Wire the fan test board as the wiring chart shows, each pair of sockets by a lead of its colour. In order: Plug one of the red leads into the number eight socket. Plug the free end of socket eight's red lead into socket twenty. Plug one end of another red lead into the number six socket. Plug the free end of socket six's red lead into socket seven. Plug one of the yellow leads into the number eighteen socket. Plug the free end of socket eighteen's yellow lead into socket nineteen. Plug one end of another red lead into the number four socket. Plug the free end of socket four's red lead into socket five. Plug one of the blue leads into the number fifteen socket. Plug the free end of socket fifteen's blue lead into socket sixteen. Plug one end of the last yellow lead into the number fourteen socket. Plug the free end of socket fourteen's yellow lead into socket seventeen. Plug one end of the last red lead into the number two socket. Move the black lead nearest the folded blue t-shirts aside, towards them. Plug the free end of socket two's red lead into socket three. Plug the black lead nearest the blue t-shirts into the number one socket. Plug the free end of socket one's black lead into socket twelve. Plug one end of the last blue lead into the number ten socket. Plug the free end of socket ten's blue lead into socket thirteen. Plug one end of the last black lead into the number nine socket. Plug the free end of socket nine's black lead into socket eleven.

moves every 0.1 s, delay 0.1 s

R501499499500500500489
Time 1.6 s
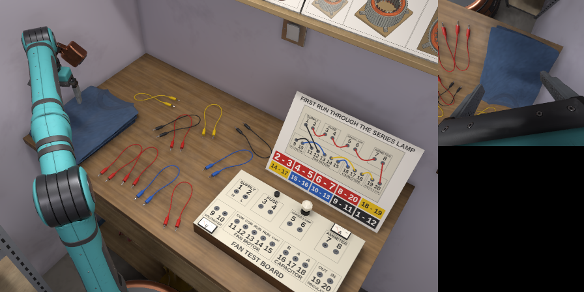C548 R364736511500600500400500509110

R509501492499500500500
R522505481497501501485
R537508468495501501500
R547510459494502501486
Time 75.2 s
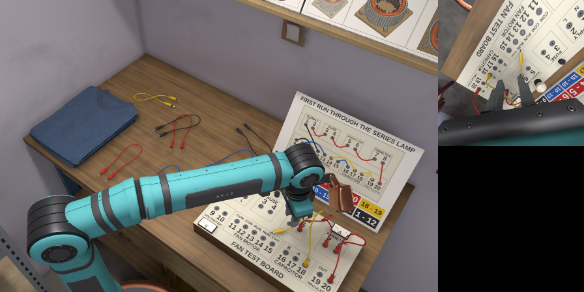C548 R547745401496600498477501597027

R490537515496510522500
R491538510497509520500
R493537507498507516500
R494530505499505511500
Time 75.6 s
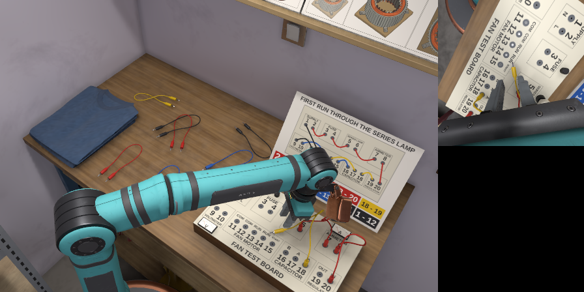C548 R544758405474596496487500599027

R496519502
R498508501500501503500
hold
hold
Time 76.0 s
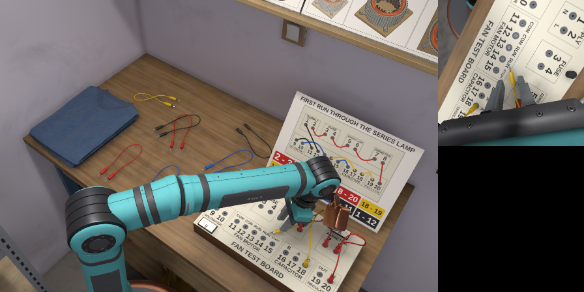C548 R543763406468595497490500599027

hold
R499507499500500501500
R500515499500501503500
R500520499500501504500
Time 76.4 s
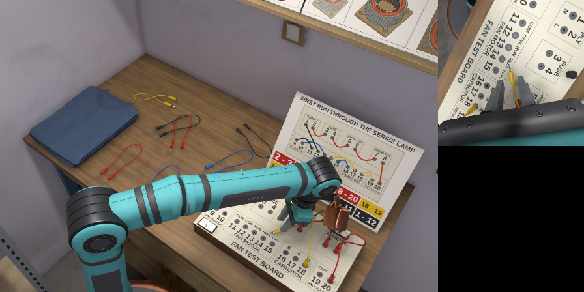C548 R543765406467594497490500599027

R500520499500501504500
R499516499
R499513499500500501500
R499508499
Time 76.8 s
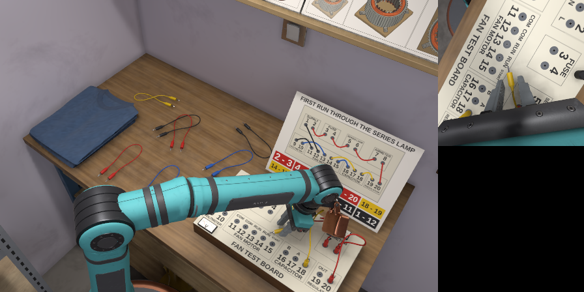C548 R544771406464593497491500600027

R499504499
hold
hold
R499499500500500500473
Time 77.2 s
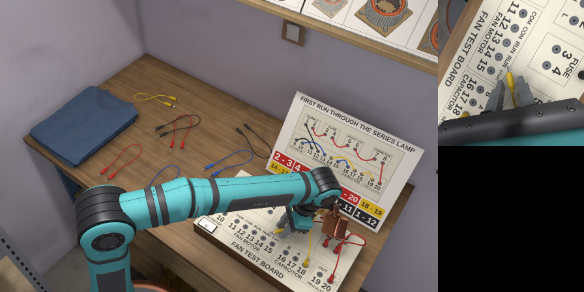C548 R544772406464593497490500600027

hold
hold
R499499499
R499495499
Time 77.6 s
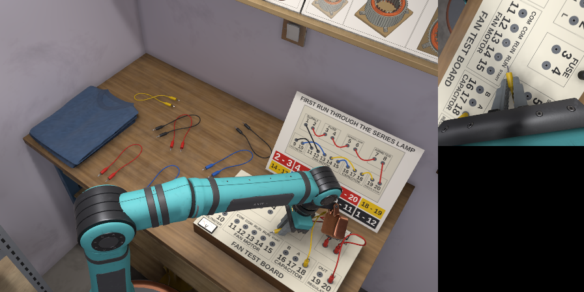C548 R544772406464593496490500600010

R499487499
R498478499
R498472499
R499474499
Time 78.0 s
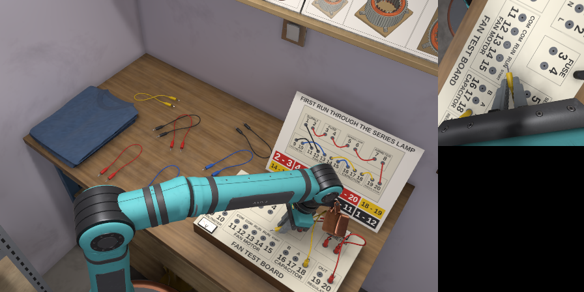C548 R544767406464593497490500600010

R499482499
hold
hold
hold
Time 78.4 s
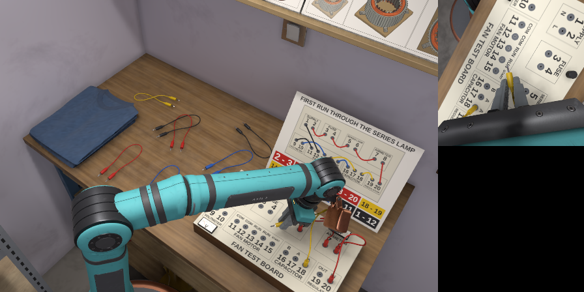C548 R544763406463593497490500600011

hold
R503488496501497493500
R506477492502493486500
R509468488503491481500
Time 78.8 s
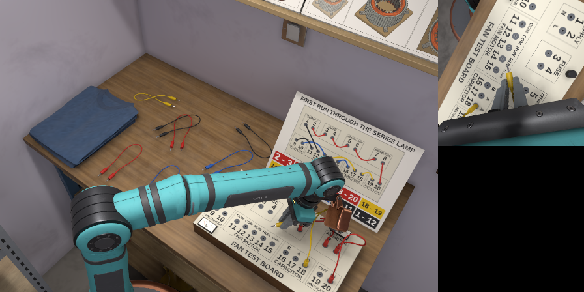C548 R545760406469595496488500599010

R510466486504490479500
R513469482505490479500
R514473478505490479500
R515480473505491479500
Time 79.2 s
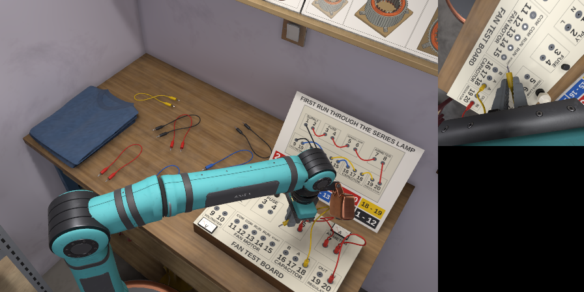C548 R549750400492600499476499597010

R516485470506491479500
R517491468507490479500
R518494467508490479500
R517498467508490479500
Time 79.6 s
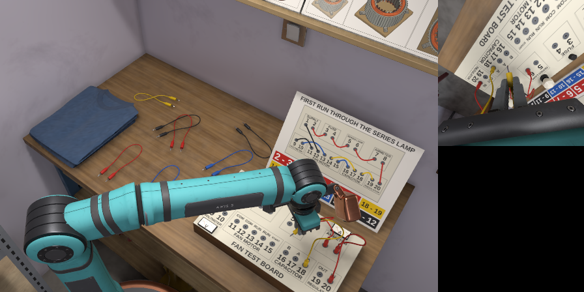C548 R554747390516599506465499594010

R517499468509490480500
R517502468509490480500
R517504469510491480500
R517508470510491480500
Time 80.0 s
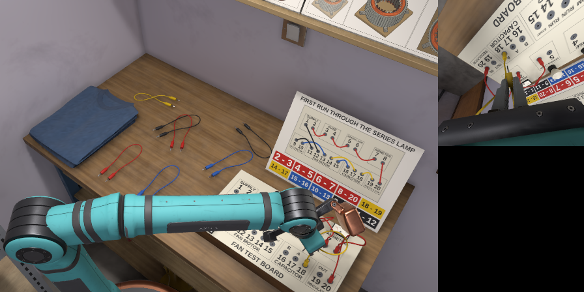C548 R560747380536591519454499589010

R517512473511491481500
R516518480511490481500
R515524488511491482500
R512528496511491483500
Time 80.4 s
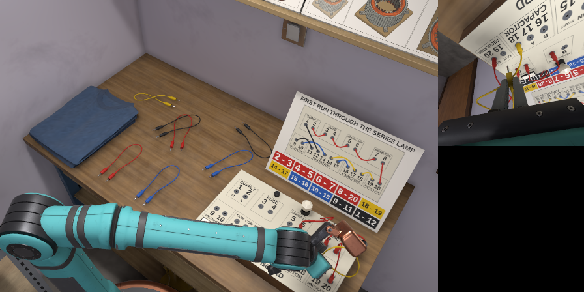C548 R566753373551579535444499583010

R510528501511492485500
R507526503508495489500
R505523503
R502515502
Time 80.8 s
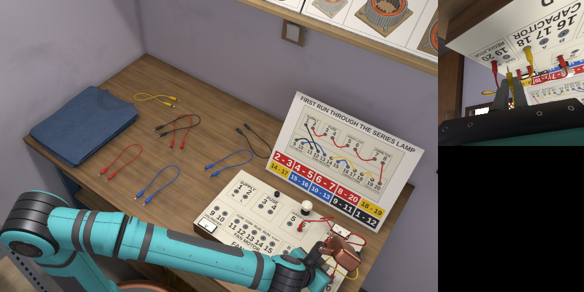C548 R569761374558568545439500579010

hold
hold
hold
hold
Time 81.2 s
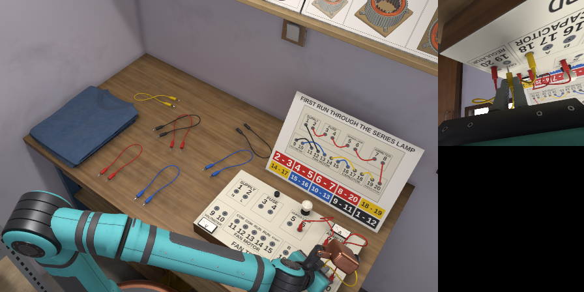C548 R569764374559567546439500579010

R500499499500500500505
R500501500
R500503500
R500505500
R499506499
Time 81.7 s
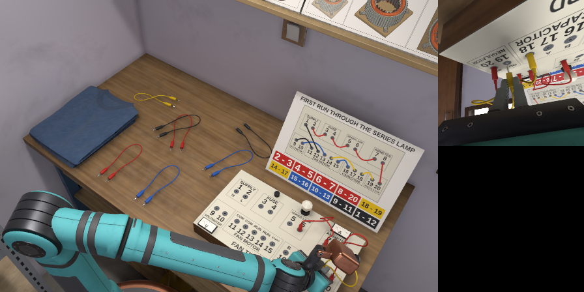C548 R570765374559567546439500579010

R498506499
R497504498
R496503497
R496505497
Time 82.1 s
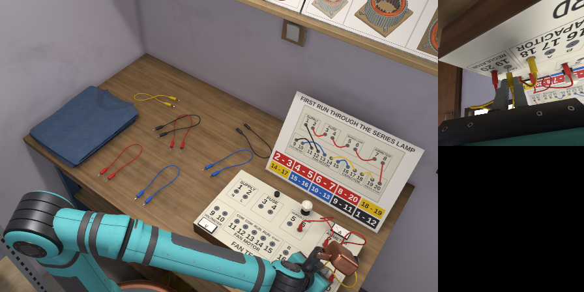C548 R569766374559566546439500579011

R497507497
R498509498
R499509499
R499508499
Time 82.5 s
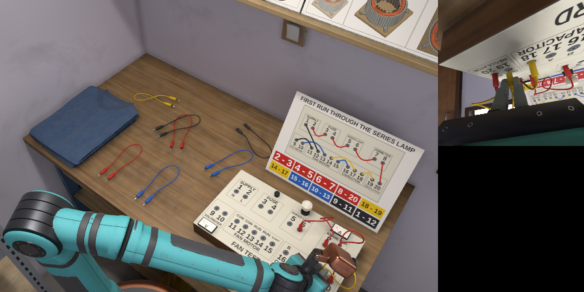C548 R569768374559566546439500579011

R499510500
hold
R500507500
hold
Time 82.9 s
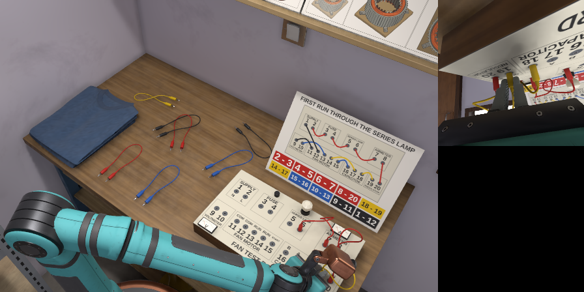C548 R569770374560566546439500579011

hold
hold
hold
R500499499500500500500
hold
hold
hold
R499499499
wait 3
R499499499500500500510
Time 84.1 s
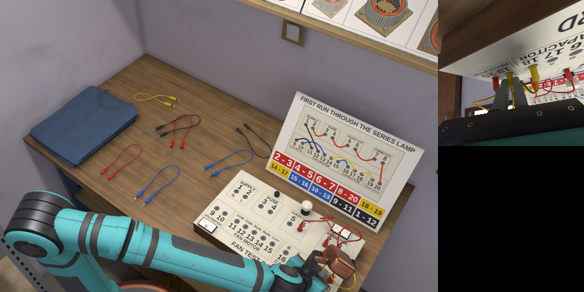C548 R569770374560566546439500579011

hold
hold
R499499499500500500497
hold
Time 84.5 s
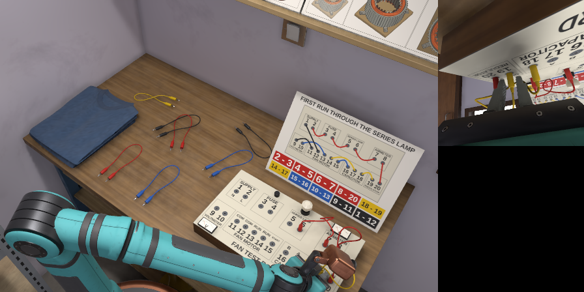C548 R569770374559566546439500579021

hold
R498497499
R495490497499500501500
R490479494499500501503
